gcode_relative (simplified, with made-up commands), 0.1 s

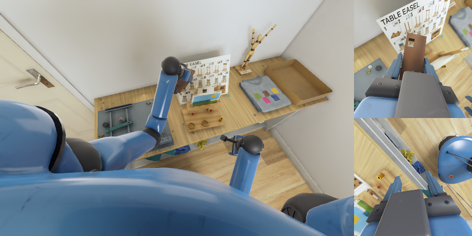R 360 -244 889, 25 -3 -97, -97 2 -25, 66. L 639 83 1070, 60 -19 -78, -27 -96 3, 55. Base. Camera 94 14 1593, 47 10 -88, 21 -98 0

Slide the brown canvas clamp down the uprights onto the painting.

T2 G91 G1 X2.5 Y-14.3 Z5.4 A-0.3 B-0.3 C-4.1 S45.6
